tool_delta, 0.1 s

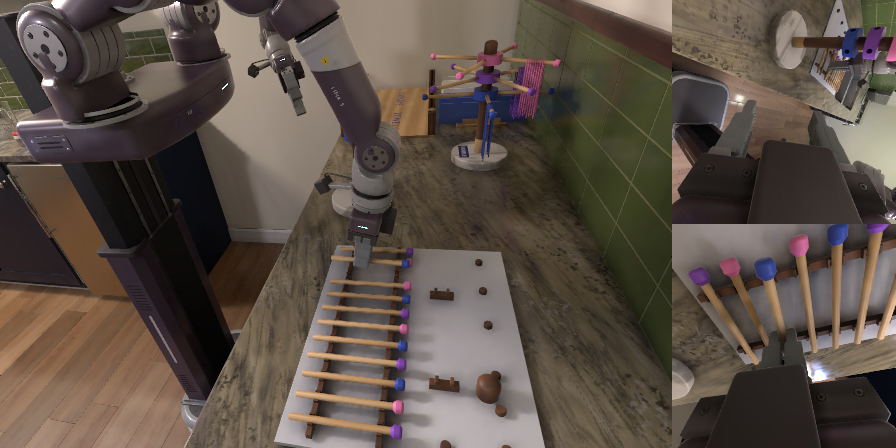R -1 456 541, -17 98 4, -27 -1 -96, 8. L -137 304 1033, 28 64 -71, 3 -75 -67, 66. Base. Camera 508, -6 57 82, 99 11 0

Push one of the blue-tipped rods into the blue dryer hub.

R480483476503503529492 L500500500 B500500500
